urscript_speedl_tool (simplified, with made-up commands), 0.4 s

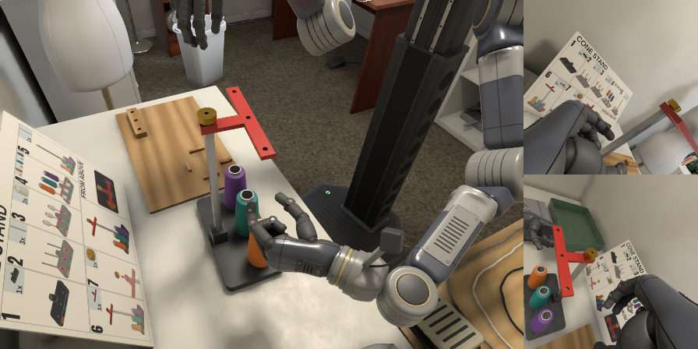R -86 265 591, 0 100 0, -39 0 -92, 44, tips 15 17 124, 24 76 126, 6 77 125, -10 40 66, -21 39 60. L 22 433 349, -39 0 92, 92 -1 39, 19, tips 15 -23 125, 15 -71 126, 6 -43 74, -10 -40 66, -21 -39 60. Base. Camera 663, 2 72 69, 100 -3 0

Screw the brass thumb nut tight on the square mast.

right: speedl(in_tool([-0.001, 0.000, 0.001, 0.00, 0.00, 0.00]), a=5)
right: rq_move(137)
right: set_thumb([0.000, 0.000, 0.000])
right: set_index([0.000, 0.000, 0.000])
right: set_middle([0.000, 0.000, 0.000])
right: set_ring([0.000, 0.000, 0.000])
right: set_little([0.000, 0.000, 0.000])
left: speedl(in_tool([0.000, 0.023, -0.024, -0.01, 0.00, 0.00]), a=5)
left: rq_move(205)
left: set_thumb([0.000, 0.000, 0.000])
left: set_index([0.000, 0.000, 0.000])
left: set_middle([0.000, 0.000, 0.000])
left: set_ring([0.000, 0.000, 0.000])
left: set_little([0.000, 0.000, 0.000])
set_base([0.000, 0.000, 0.000])
